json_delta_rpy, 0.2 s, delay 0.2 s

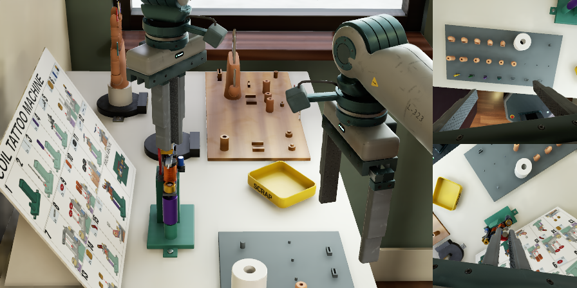R 725 -58 194, 0 0 -100, 81 59 0, 17. L 528 197 177, 0 0 -100, 0 -100 0, 128. Base. Camera 914 925 767, -23 -83 -50, -97 25 1

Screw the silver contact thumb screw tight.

{"right": {"rotation": {"roll": 0.0, "pitch": 0.0, "yaw": -24.0}, "grip": 0.08}}
